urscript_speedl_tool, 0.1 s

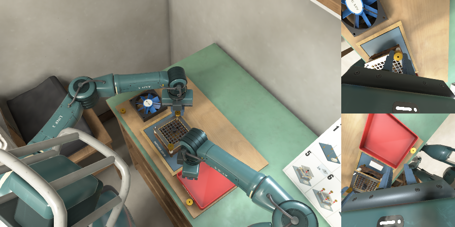R 41 899 352, 0 100 0, -17 0 -99, 32. L 0 944 613, 1 100 0, 100 -1 -4, 23. Base. Camera 1854, -2 84 54, 100 3 0

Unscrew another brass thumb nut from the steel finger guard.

speedl(in_tool([0.000, 0.000, 0.000, 0.00, 0.00, 0.00]), a=5) # right
rq_move(182) # right
speedl(in_tool([0.000, 0.000, 0.000, -0.01, -0.02, -2.21]), a=5) # left
rq_move(216) # left
set_base([0.000, 0.000, 0.00])
